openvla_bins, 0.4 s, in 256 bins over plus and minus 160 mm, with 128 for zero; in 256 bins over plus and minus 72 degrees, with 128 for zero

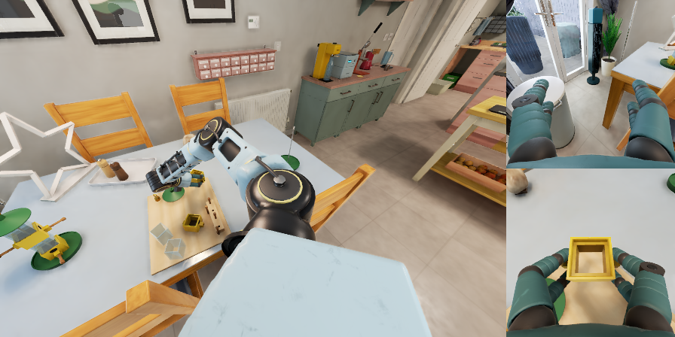R -281 46 809, 23 2 97, 95 21 -23, 51, tips 19 -33 131, 19 34 131, -19 34 131, -19 -33 131. L -530 645 61, -91 -3 42, 34 -64 69, 112, tips 19 66 131, 19 -66 131, -19 -66 131, -19 66 131. Base. Head -75 43. Camera 689, 0 -74 -68

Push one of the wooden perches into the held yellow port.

127 120 117 128 128 128 82 128 128 128 128 128 128 128 128 128 128 128 128 132 116 127 131 127 127 211 128 118 128 128 138 128 128 138 128 128 118 128 128 128 128 128 128
